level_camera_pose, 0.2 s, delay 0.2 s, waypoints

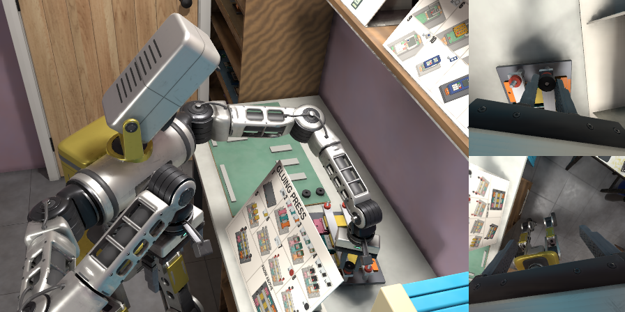R -71 793 581, 0 100 0, -60 0 -80, 110. L 380 1131 845, 0 100 0, -98 0 22, 29. Base. Camera 1211, 3 66 75, 100 -5 0
R482698395500600500440500420110 L595783461500600500402500522029 B500500500

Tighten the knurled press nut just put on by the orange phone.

L595783461500600500400500491036
